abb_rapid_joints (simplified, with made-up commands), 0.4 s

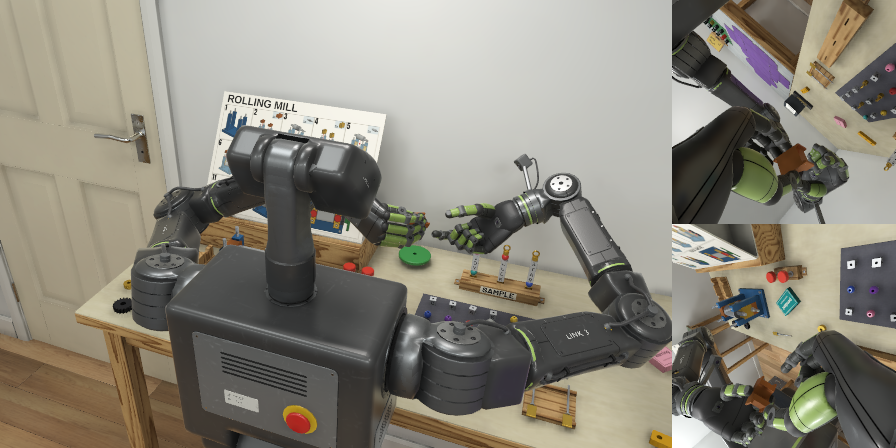R joints 79 51 -63 84 146 -92 83, 418 -137 265, -63 76 17, 20 37 -91, 28, tips 15 17 124, 15 77 126, 6 43 74, -10 41 65, -21 39 60. L joints 78 32 -57 126 90 -50 -96, 373 -84 278, 63 -75 -17, 75 54 39, 21, tips 15 -30 124, 21 -66 125, 3 -66 125, -12 -61 122, -28 -63 110. Torso joints 366. Base. Camera -545 -265 821, 81 29 -51, 35 -94 2
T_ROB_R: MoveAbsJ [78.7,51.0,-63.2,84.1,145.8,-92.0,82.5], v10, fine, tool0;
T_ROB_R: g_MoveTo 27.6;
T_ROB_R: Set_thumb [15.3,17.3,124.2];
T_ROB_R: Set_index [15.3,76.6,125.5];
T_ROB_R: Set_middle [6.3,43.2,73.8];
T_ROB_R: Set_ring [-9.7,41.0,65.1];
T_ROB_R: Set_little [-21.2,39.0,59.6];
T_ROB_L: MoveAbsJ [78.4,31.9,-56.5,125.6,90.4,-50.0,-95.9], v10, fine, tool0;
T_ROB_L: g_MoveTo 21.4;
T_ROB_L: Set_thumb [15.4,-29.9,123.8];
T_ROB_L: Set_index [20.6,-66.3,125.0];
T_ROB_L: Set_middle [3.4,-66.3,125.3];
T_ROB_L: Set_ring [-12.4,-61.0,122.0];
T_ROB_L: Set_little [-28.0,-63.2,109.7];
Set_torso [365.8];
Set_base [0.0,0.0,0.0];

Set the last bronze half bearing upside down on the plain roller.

T_ROB_R: MoveAbsJ [78.7,50.9,-63.1,83.2,145.7,-92.7,82.1], v20, fine, tool0;
T_ROB_R: g_MoveTo 27.7;
T_ROB_R: Set_thumb [15.2,16.7,124.1];
T_ROB_R: Set_index [15.2,76.5,125.6];
T_ROB_R: Set_middle [6.3,43.2,73.7];
T_ROB_R: Set_ring [-9.7,40.1,65.2];
T_ROB_R: Set_little [-20.9,39.0,59.6];
T_ROB_L: MoveAbsJ [78.6,32.8,-56.2,125.9,91.1,-50.5,-94.3], v10, fine, tool0;
T_ROB_L: g_MoveTo 6.9;
T_ROB_L: Set_thumb [15.5,-49.9,117.7];
T_ROB_L: Set_index [20.2,-54.0,121.2];
T_ROB_L: Set_middle [3.8,-58.5,122.4];
T_ROB_L: Set_ring [-12.5,-61.0,122.0];
T_ROB_L: Set_little [-28.0,-63.1,109.7];
Set_base [0.0,0.1,0.0];
